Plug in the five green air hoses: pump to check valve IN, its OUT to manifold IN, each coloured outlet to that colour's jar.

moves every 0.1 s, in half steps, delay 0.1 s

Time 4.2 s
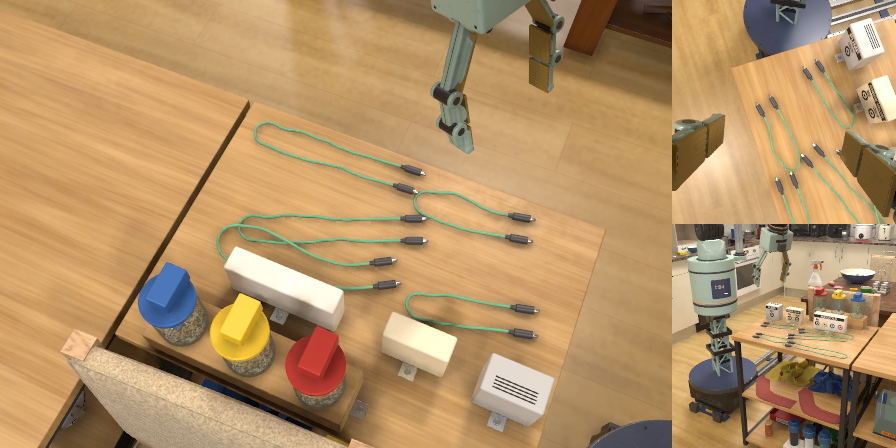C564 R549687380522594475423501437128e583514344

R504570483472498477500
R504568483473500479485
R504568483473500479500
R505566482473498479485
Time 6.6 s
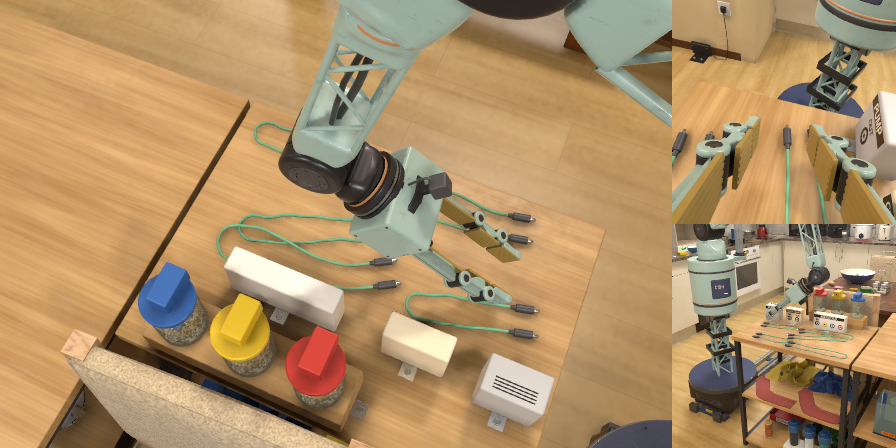C564 R553738344573565479473500404056e529573342

R500510485501492502500
R500502496
hold
hold
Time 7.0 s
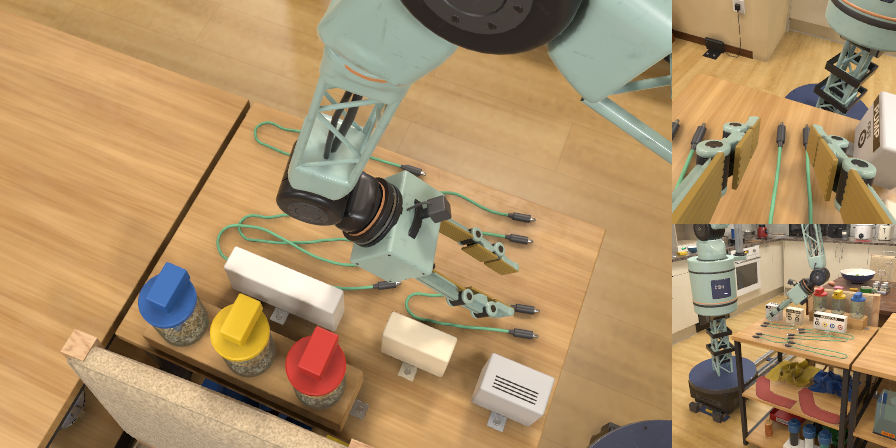C564 R553740341574565484478500402056e525574336

R516522497498498501468
R530544493498496501500
R536554493500496500500
R533546494
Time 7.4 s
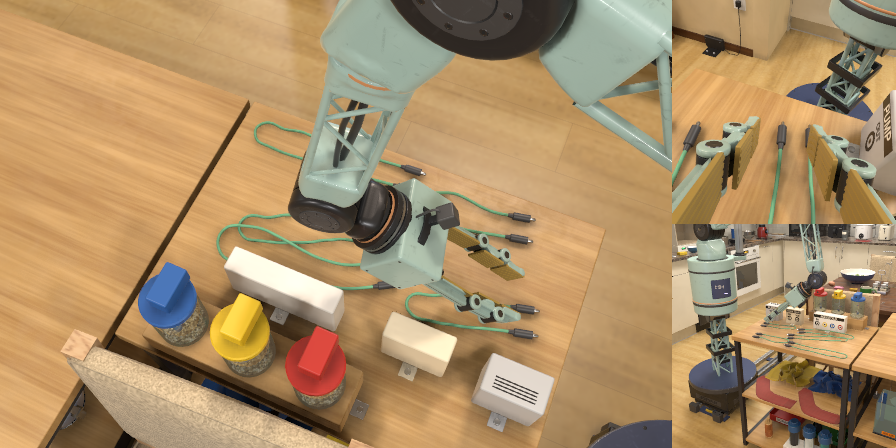C564 R557746341574565484480499402053e524577337

R524534496501498502500
R516522497
R510514498
R508510499
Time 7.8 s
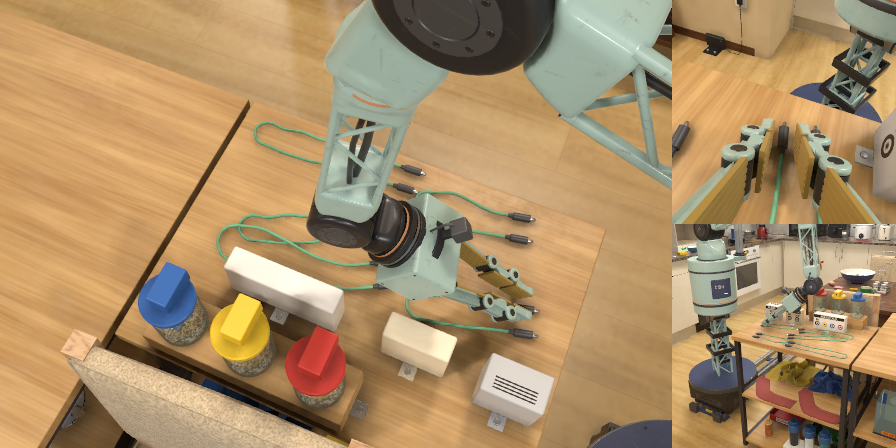C564 R562753340575565485481500402024e523583339

R504506498
R502504499
hold
hold
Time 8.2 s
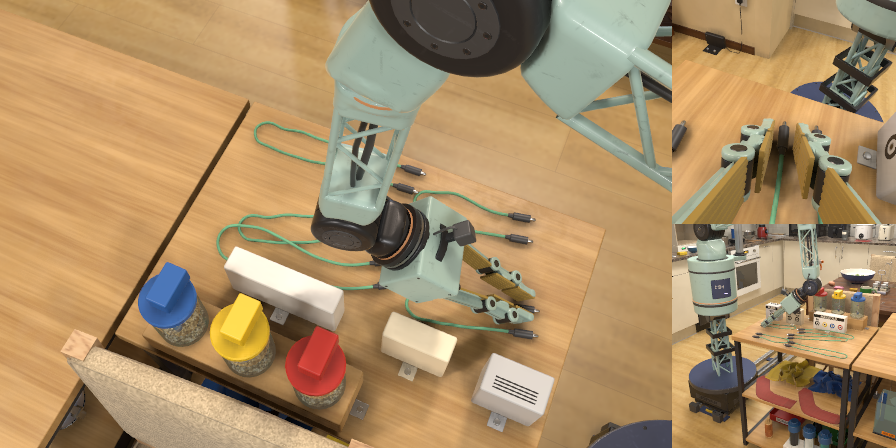C564 R563754340574565485481500402024e523584339

R500500500500500500476
hold
hold
hold
hold
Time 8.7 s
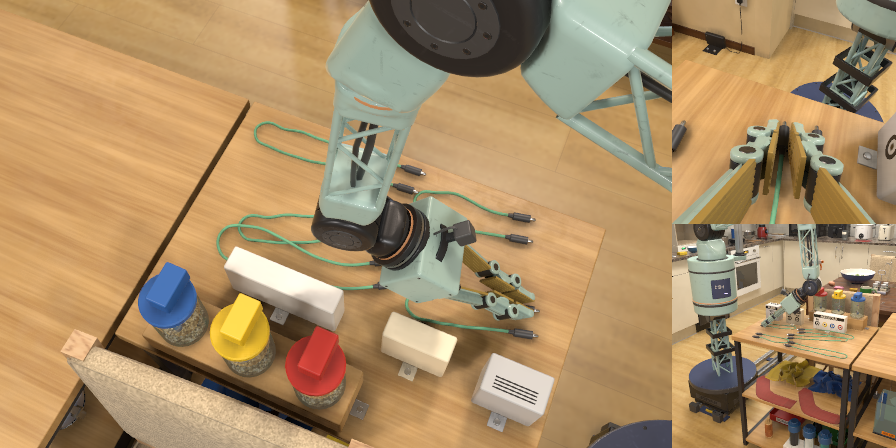C564 R563754340574565485481500402012e523584339

hold
hold
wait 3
R496476502500506500500
R493456503500512500500
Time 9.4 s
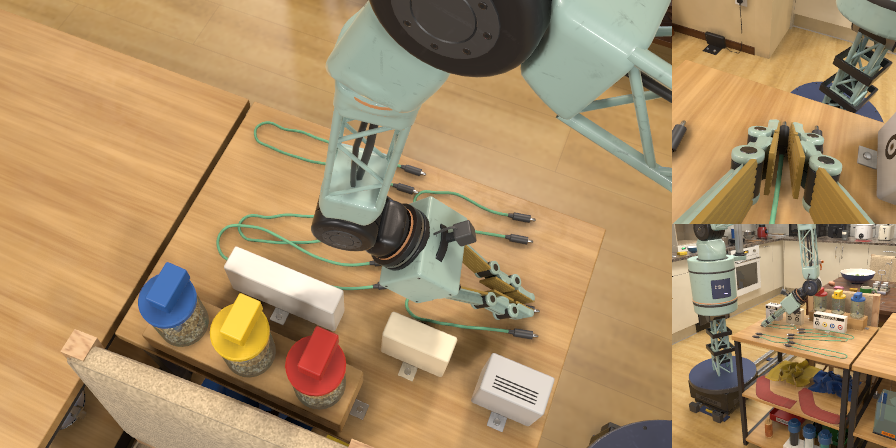C564 R563754340574565485481500402011e523584339

R498458505500524500500
R509478505499534498500
R513488505497542499500
R515490504497542499500
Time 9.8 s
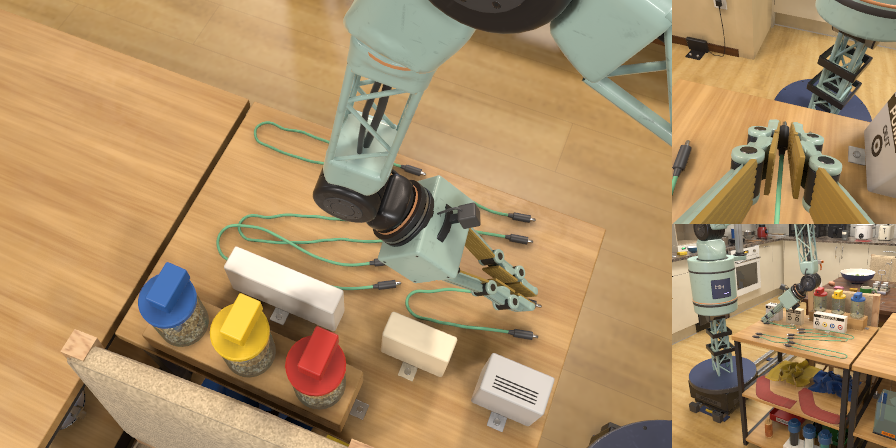C564 R563747340571566475467501406011e528577345

R514488502498542501500
R512490501498542501500
R510492498498540501500
R507494497498540501500
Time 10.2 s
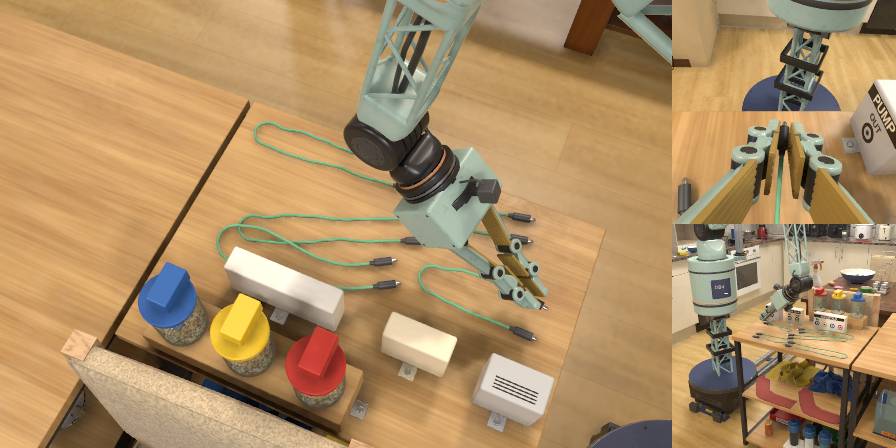C564 R565744341561566455441500420011e539576358

R506496493500540500500
R505496491500542500500
R502498490498542501500
R502498490498540501500
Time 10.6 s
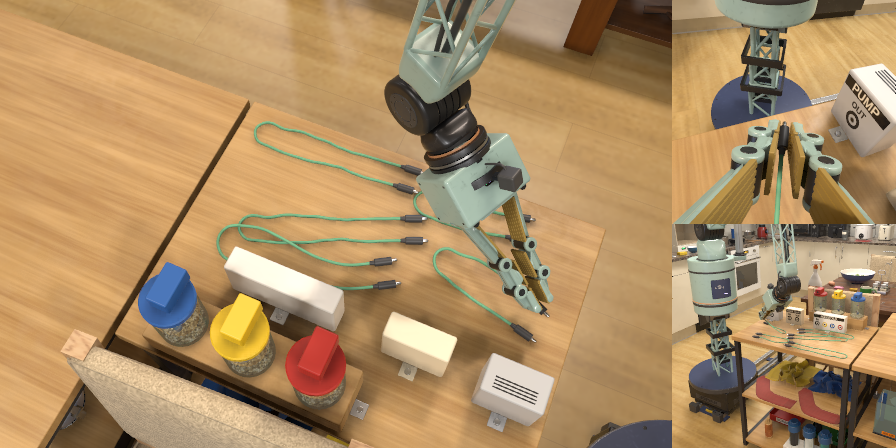C564 R567744339546566440420501440011e549574369

R501500488498540501500
R501500487499540503500
R501502487501542502500
R500502485500542500500
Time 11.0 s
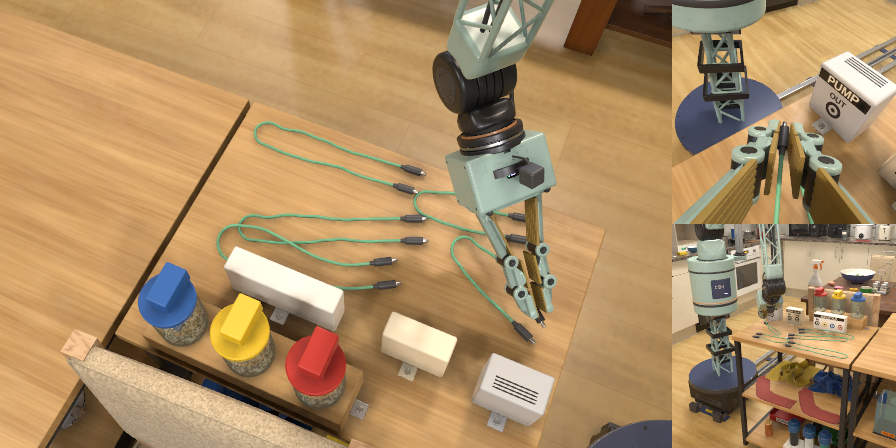C564 R567743337527565429406500465011e560573378

R500502485498542501500
R499502483499540503500
R501500482501540502500
R499502483500540500500
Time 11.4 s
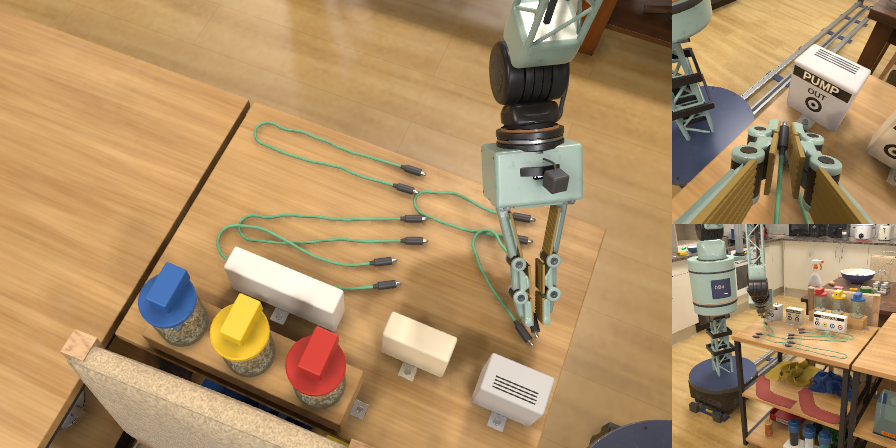C564 R567744334505565424400500493011e570572386

R499502483500540500500
R499502483499540503500
R498502481501540502500
R496504480501536502500
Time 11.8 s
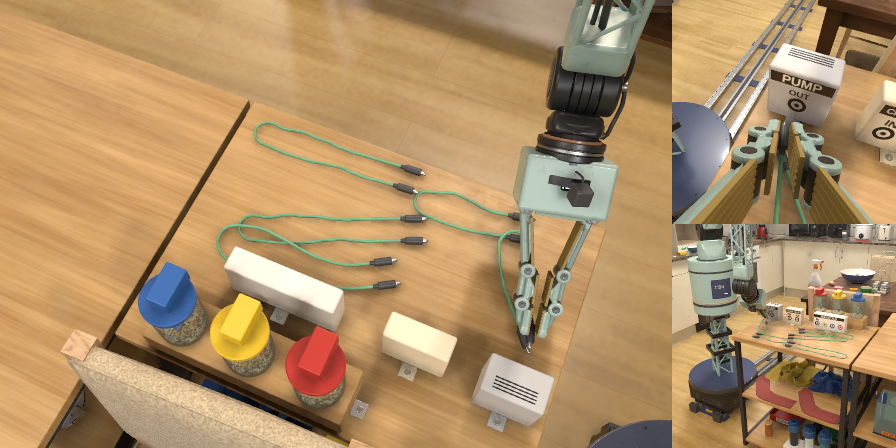C564 R566744330483565426402500522011e580571392

R493510475500526500500
R492514471500514500500
R493512479
hold
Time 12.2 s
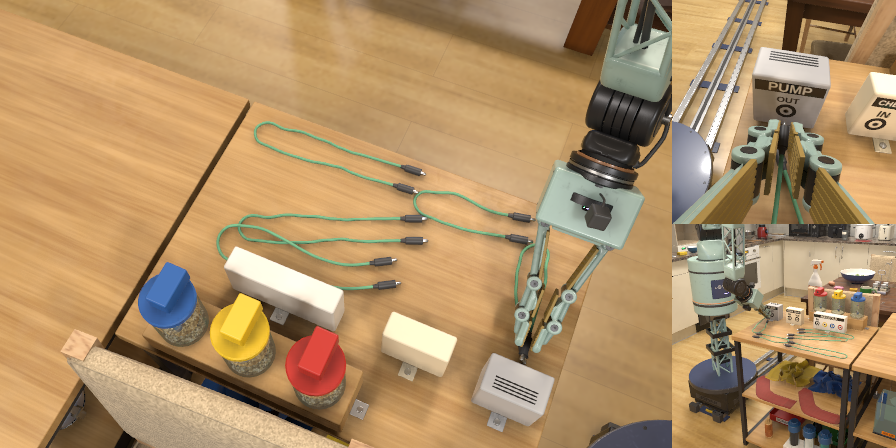C564 R565746325469566431409499541011e584574396

hold
hold
hold
R496500495498504501500
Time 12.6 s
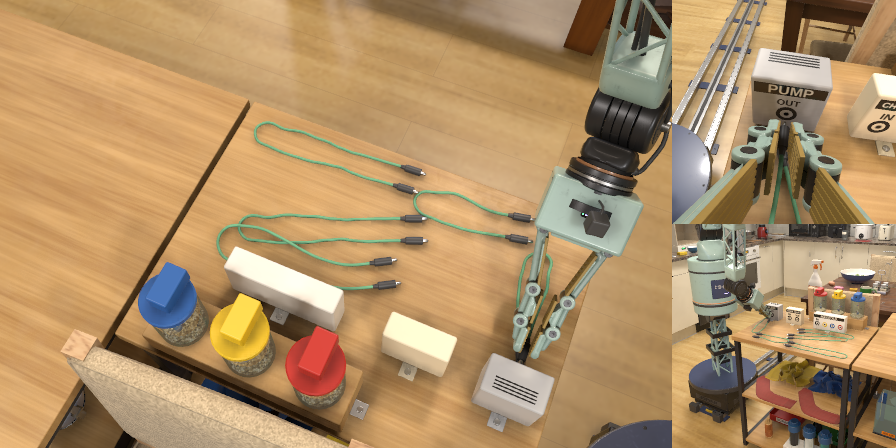C564 R565747324469566431409500541011e583574395

R494502492498508501500
R493502490
R495500489
R495498489
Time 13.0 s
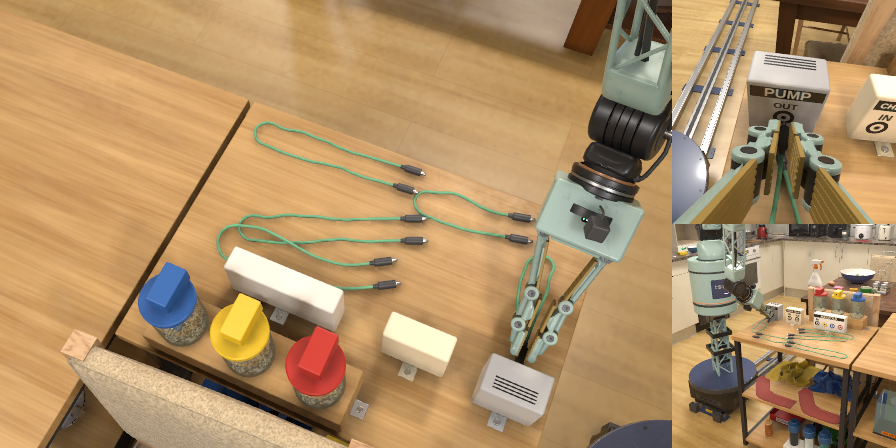C564 R563747322466565432410499544011e583576396

R494498487
R494500487498500501500
R494502485496500502500
R492502482495500502500
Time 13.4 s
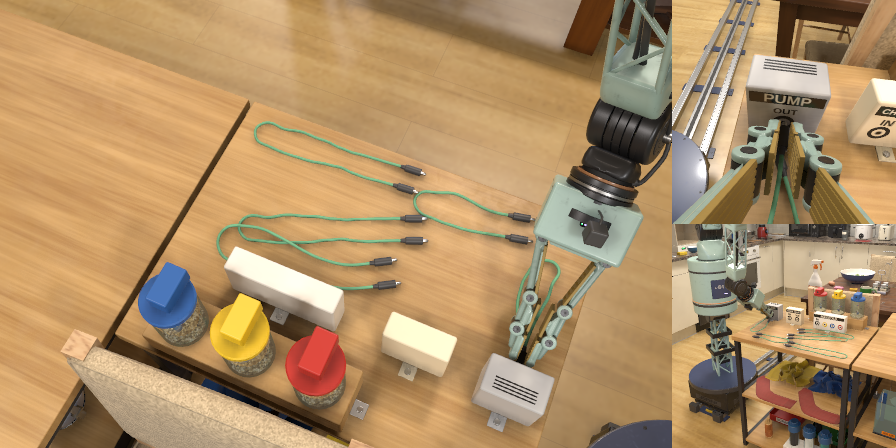C564 R563747321467565432410500544011e581575395

R490502478
R490504478495502502500
R489504474
R486504473491500504500
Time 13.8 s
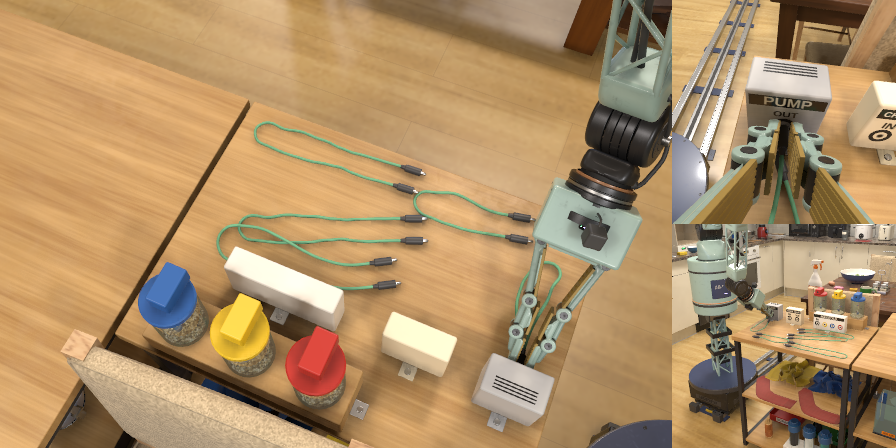C564 R562747319466565432410500544011e580576394

R486504473
R488504473
R489504474
R492502482495502504500
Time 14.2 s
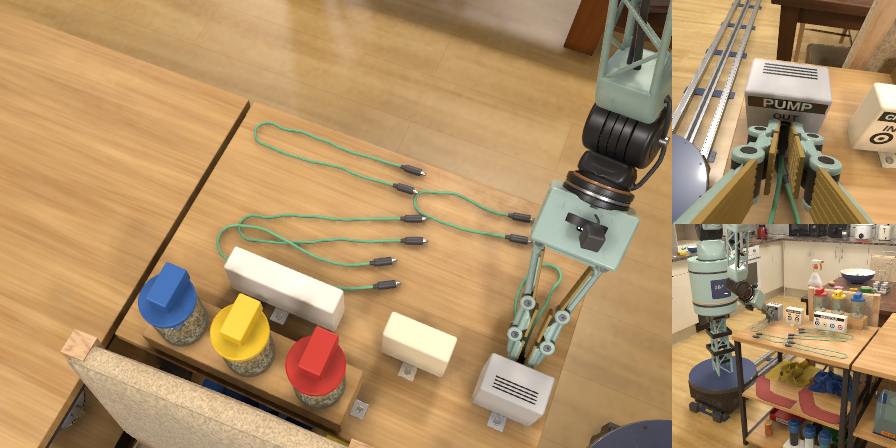C564 R562747319467565431410500544011e580576394

R496500491496500502500
R499498498498500501500
R501498502500502500500
R501498502
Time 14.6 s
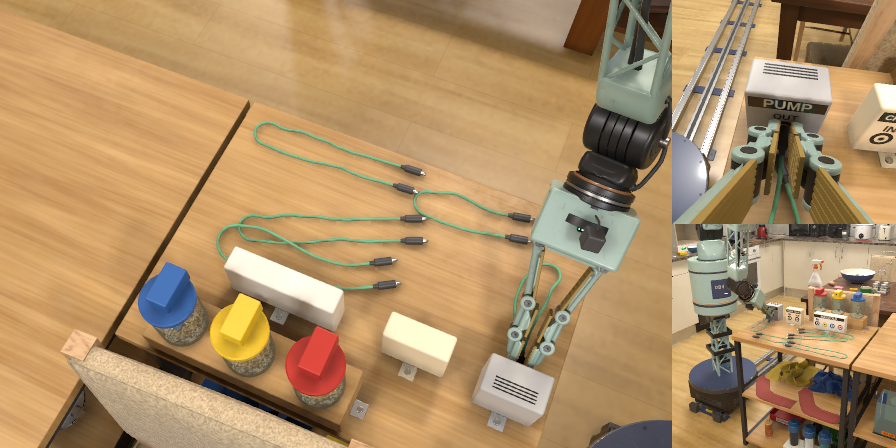C564 R562747319467565432410500544011e580576394

hold
hold
R500500500502500499500 B500500500
R500500500503502501500
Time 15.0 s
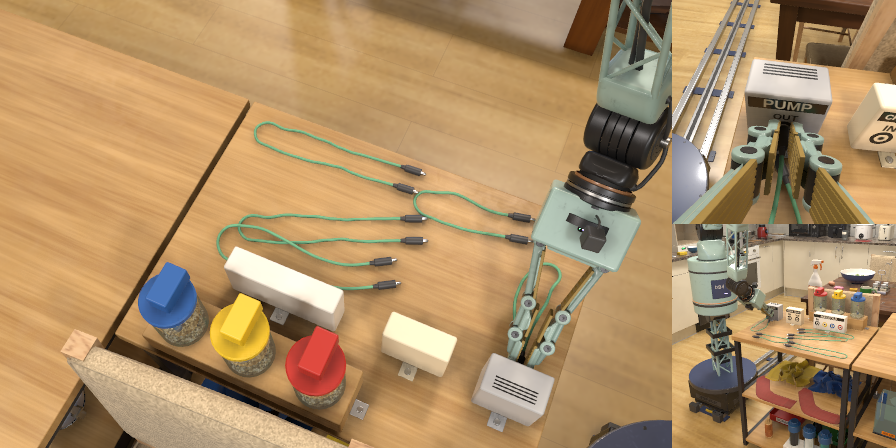C564 R562747319467565432410500544011e580576394

hold
hold
R500500500500500500500
hold
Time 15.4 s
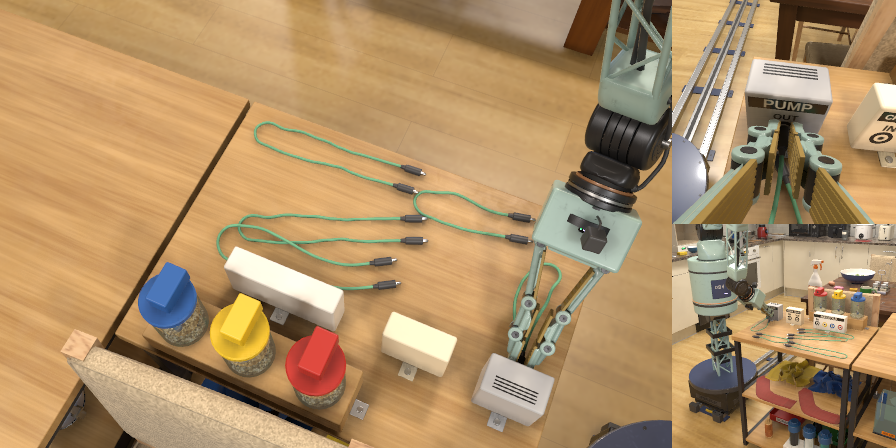C564 R562747319467565432410500544011e580576394

hold
hold
hold
R500500500503502501511
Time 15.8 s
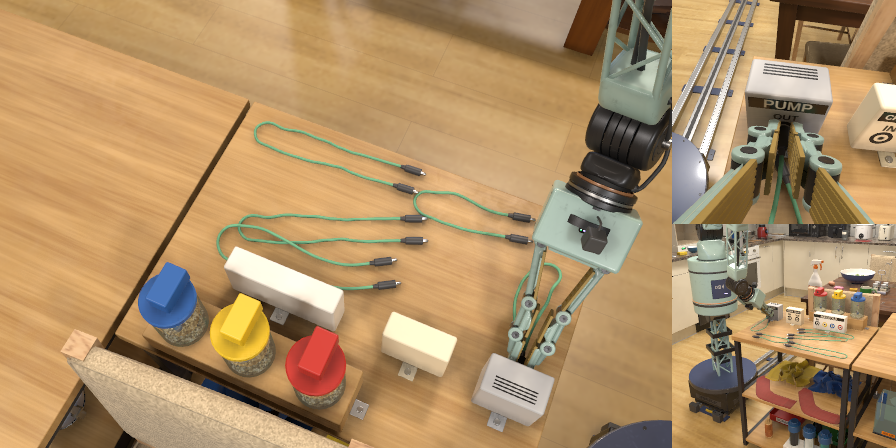C564 R562747319466565432410500544011e580575394

hold
R500500500500500500500
R500500500
R503490507497498499500
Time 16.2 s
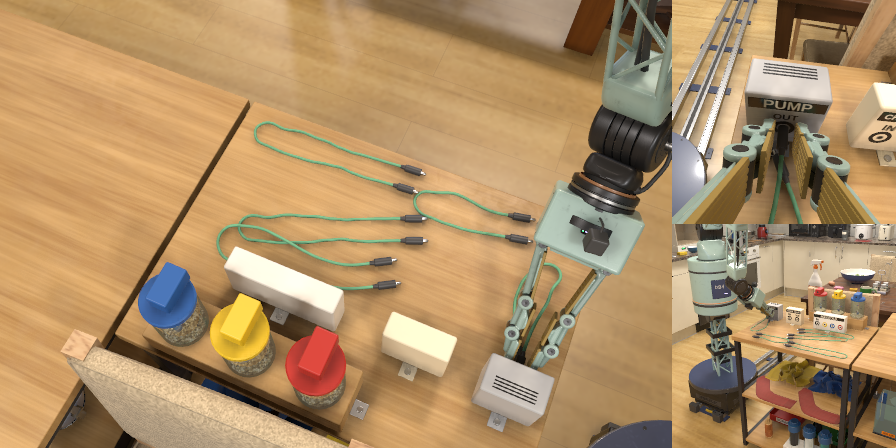C564 R562747319466566433411499545022e580575394

R508472523496498500500
R513456545498494501534
R515452563498486501500
R507466571498476501500
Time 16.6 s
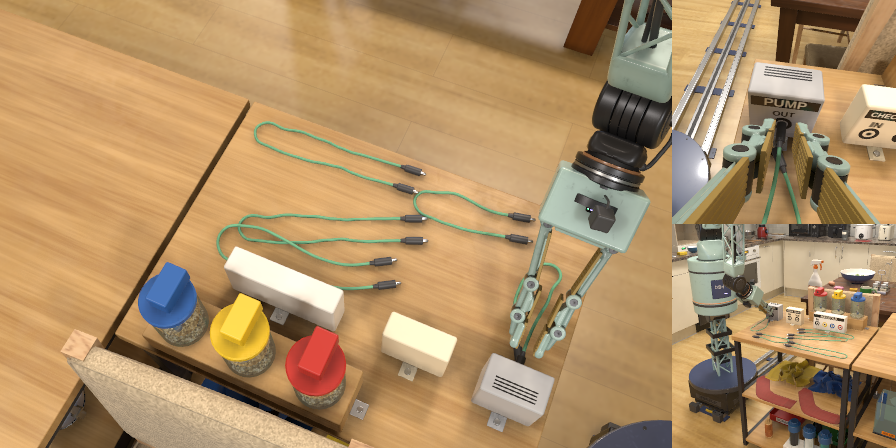C564 R564741325467565432409499543023e585570394

R499492572499466498500
R490510568499462498500
R489514564499462498500
R491512554500466500500
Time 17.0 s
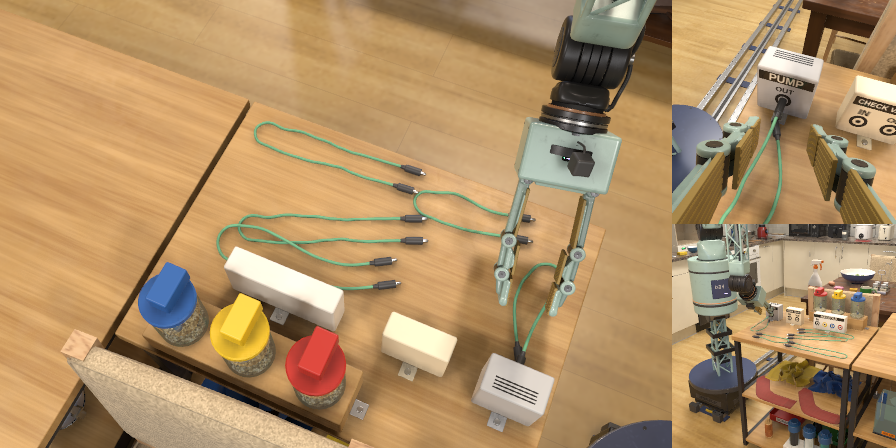C564 R564739340484565425402500520056e585566392

R494510540500474500500
R495508524502484499500
hold
hold
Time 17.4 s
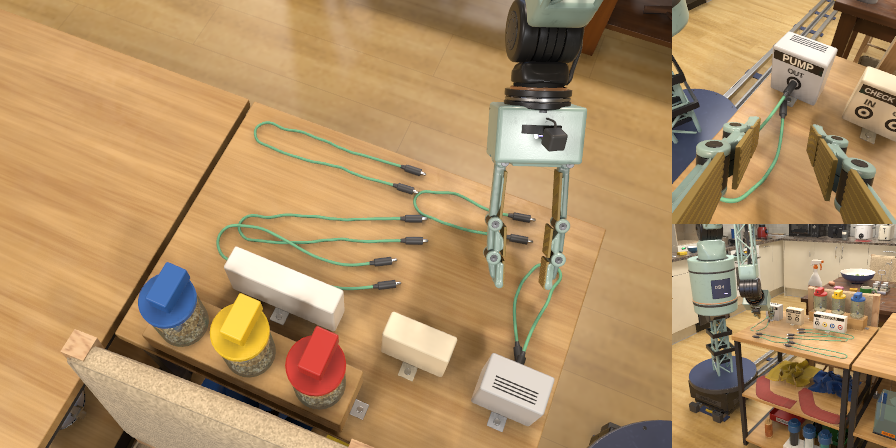C564 R563740348497564424400500504056e579570391

hold
hold
R502510495501504502460
R504522489501508502460
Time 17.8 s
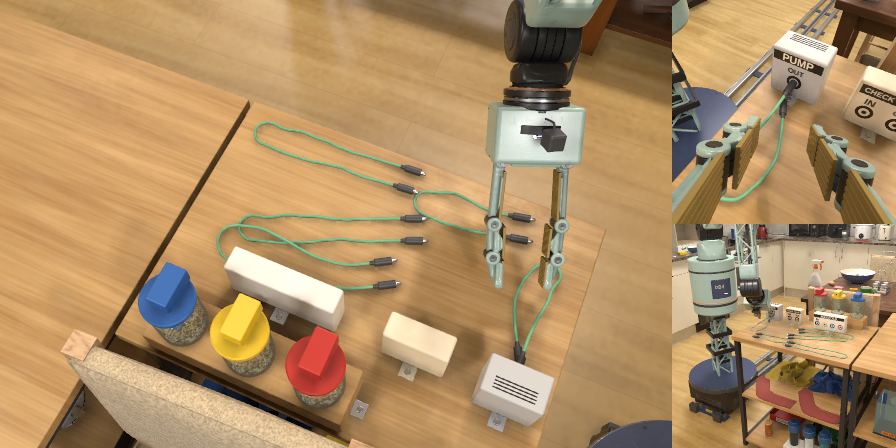C564 R563740347497565424400500505056e579570390

R506530484501510502460
R504530483500510500467
R500534476
R499540472
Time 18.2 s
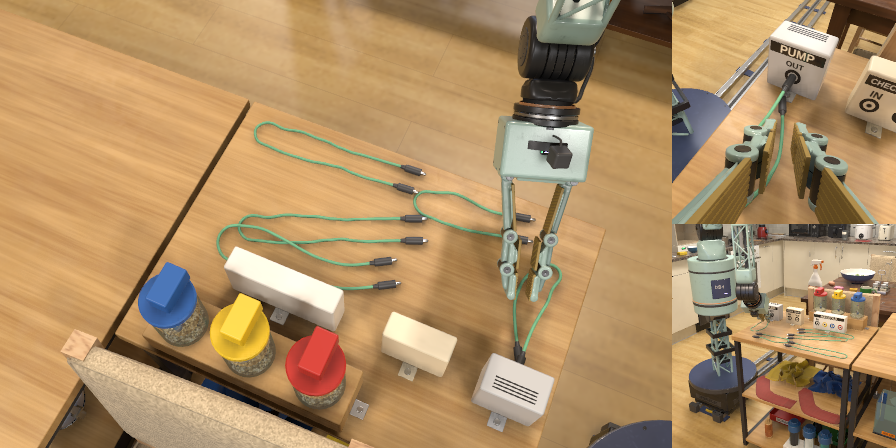C564 R564746344491565424401500511014e580574393

R496534476
R499526483
R498514490
R499510494
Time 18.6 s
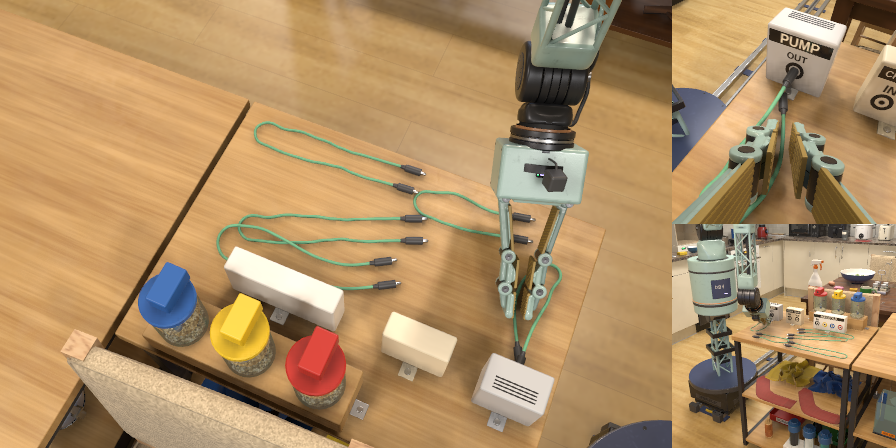C564 R563753339491565424401500511014e577580394

R500506496
R501504497
hold
hold
R500500500500500500486
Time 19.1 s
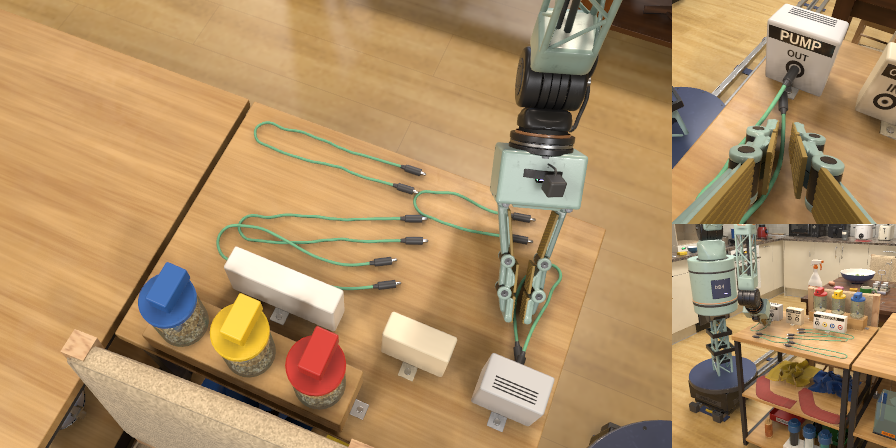C564 R563754338491565424401500511014e576582394

hold
hold
hold
hold
hold
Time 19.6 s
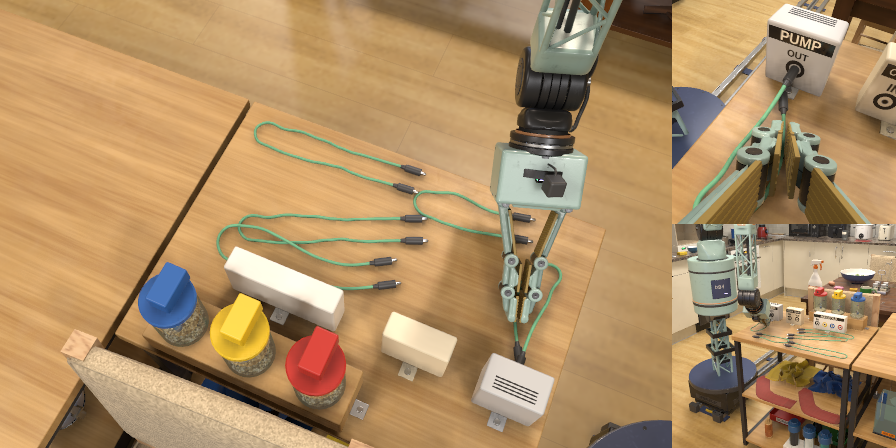C564 R563754338491565424401500511004e576582394

hold
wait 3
R491498508500508500500
R479496518500514500500
R471496528501522502500
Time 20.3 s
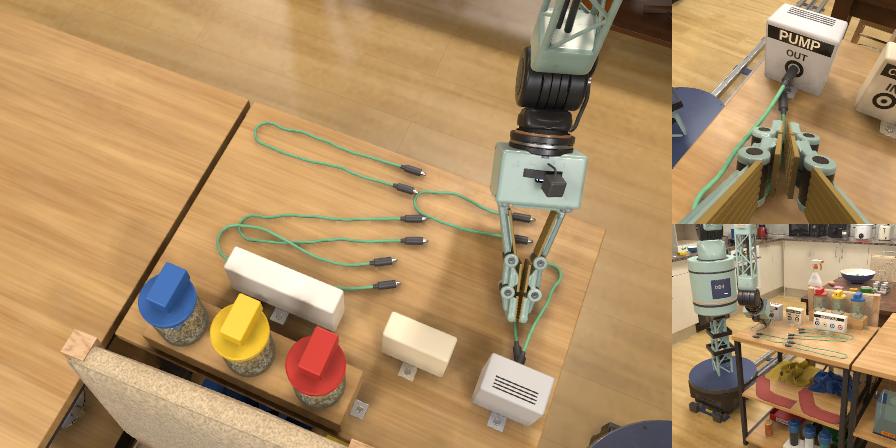C564 R563754339490565425401500513003e576581394

R466498532501528502500
R465498535501530502500
R466498532501528502500
R474498525501524502500
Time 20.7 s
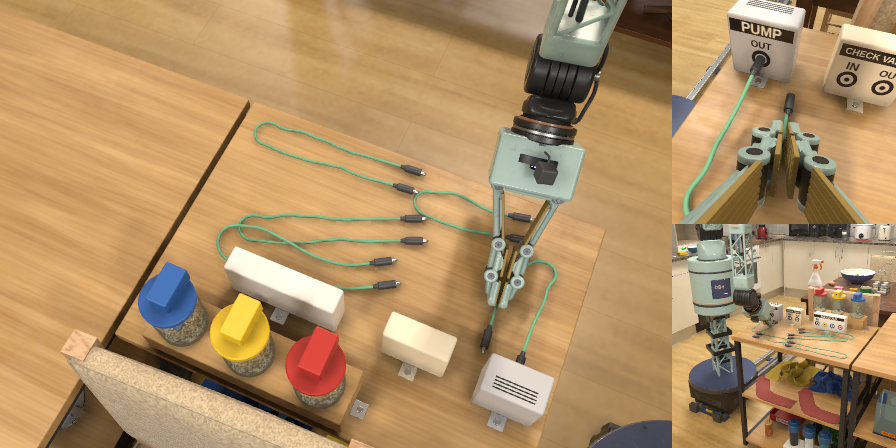C564 R556753345478565428404500530003e581581396

R482498519501518502516
R490500511
hold
hold
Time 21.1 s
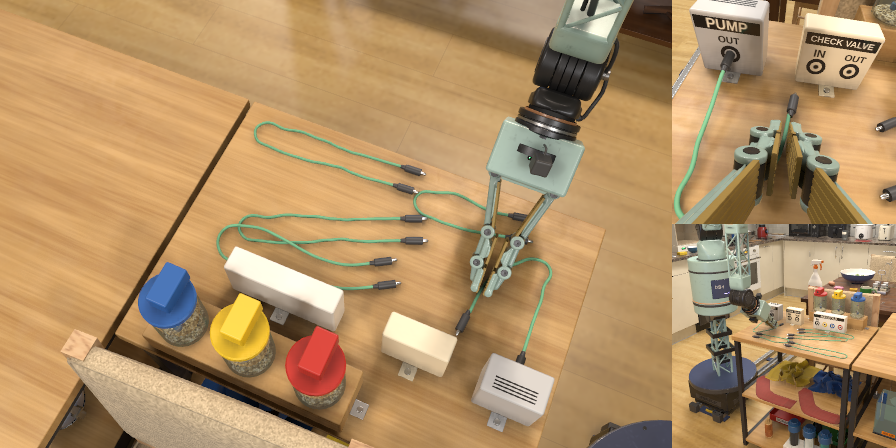C564 R552753349469565431409500541013e583580398

R502494499500500500537
R499472498500498500500
R498450496500494500500
R494446492498482501500
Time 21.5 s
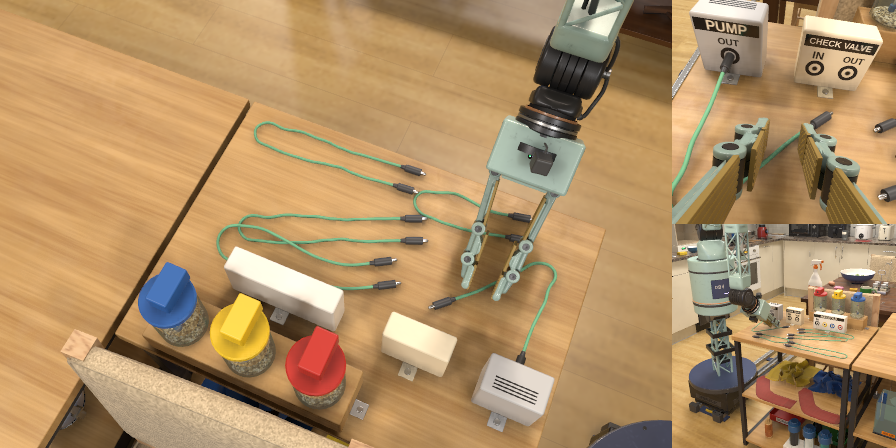C564 R552751349469565431409500541042e584578397

R492458486498472501500
R490472487497472499500
R495480489497478499500
R497490497
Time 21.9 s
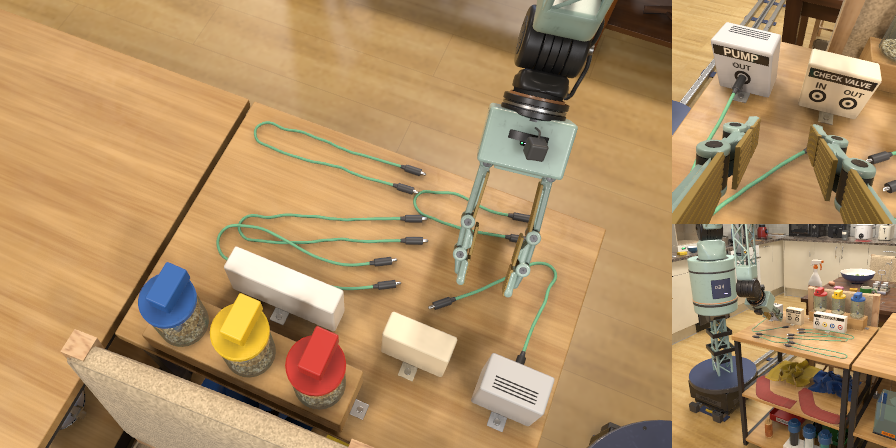C564 R550742347480565427404499526056e579570391

hold
hold
hold
R500500500498510501500
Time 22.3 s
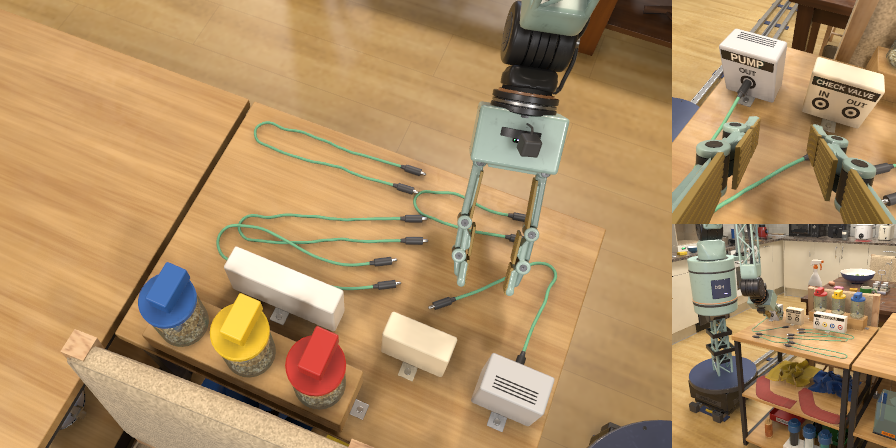C564 R550740347483565426402500522056e577570389

R500500500500522500500
R502500499501532502500
R499498498501538502500
R500500500498542501500
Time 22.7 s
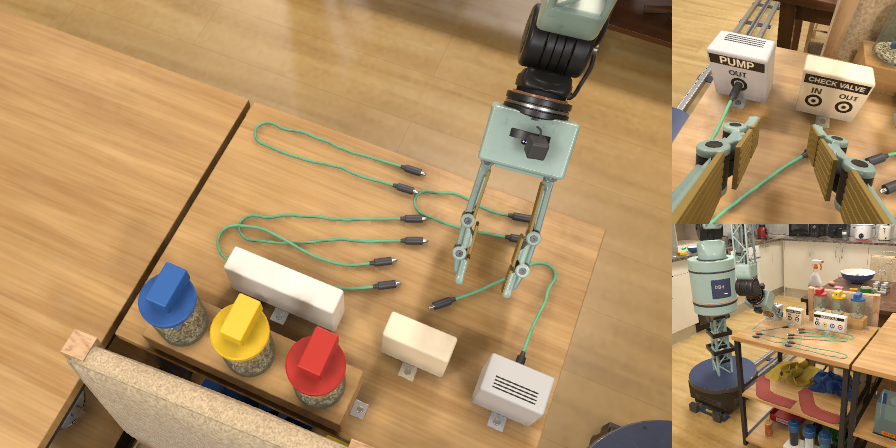C564 R550741346474564428406500534056e581569392

R500500500498542501500
R499500498498540501500
R499500498500540500500
R499500498501540502500
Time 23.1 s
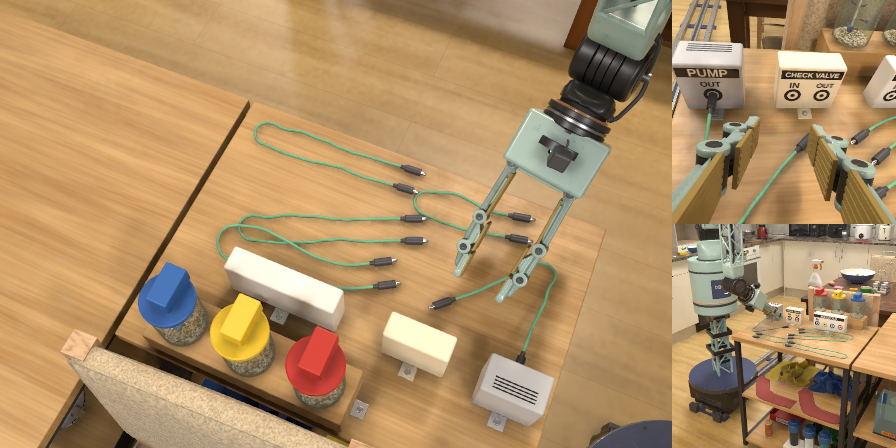C564 R550740346453564439420500560056e590568396

R499498498501540502500
R498500496498540501500
R498500496498540501500
R499500498500540500500
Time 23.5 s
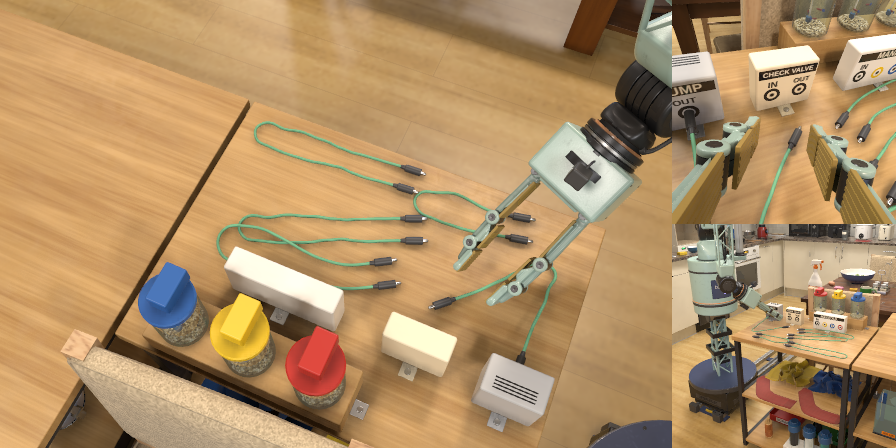C564 R549740346438564455441500581056e595570399

R497498499501538502500
R497500499501528502500
R500502500498520501500
R499500498498510501500
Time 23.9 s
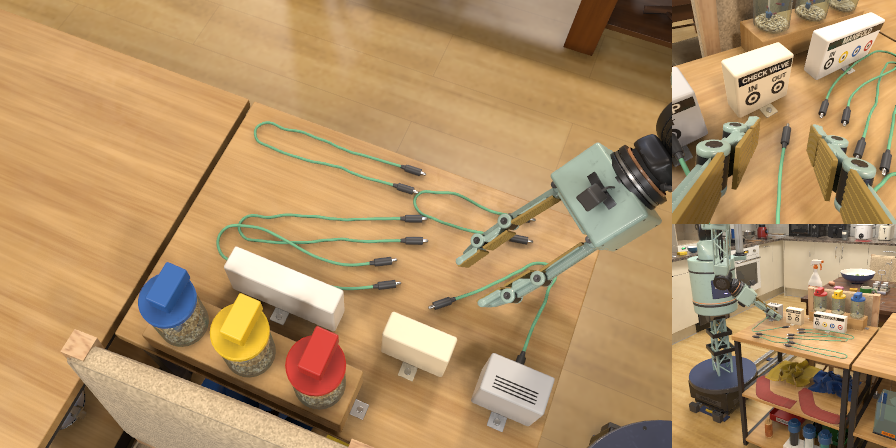C564 R549740345428564473464499593056e595574401

hold
R498500501
R498500501500500500500
hold
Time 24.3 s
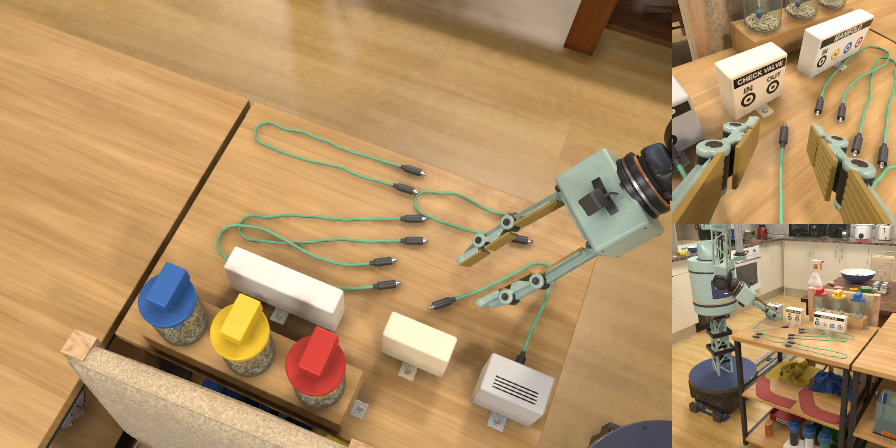C564 R549740345426563476468499595056e595576402

R500500500
R497504499500500500468
R485522496
R471542493
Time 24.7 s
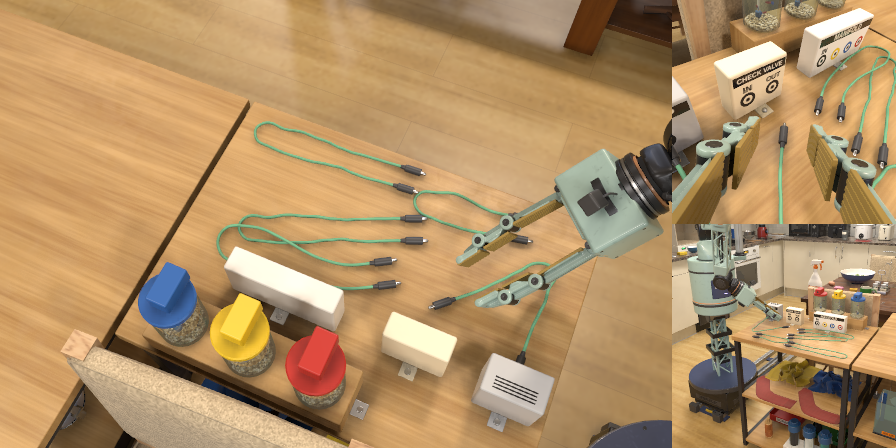C564 R549741345426563476468499595055e594576402

R464552492
R468548492498500501500
R477534493501500502500
R484522494
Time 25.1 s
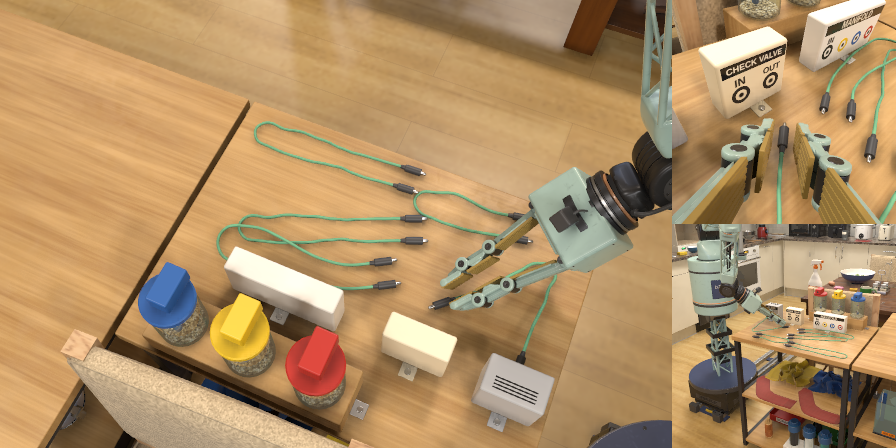C564 R542751344426563475468500595024e585586401

R489514496
R493510499
R496506500
hold
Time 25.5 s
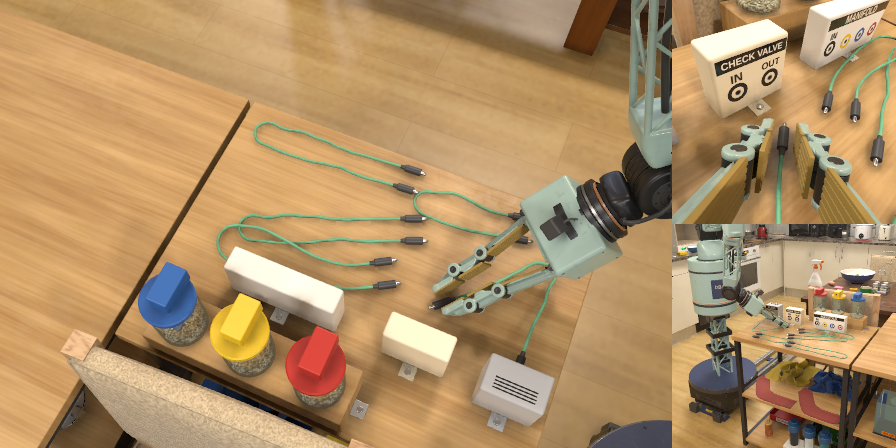C564 R539754343426563475468499595024e582591401

hold
R502500499500500500476
hold
hold
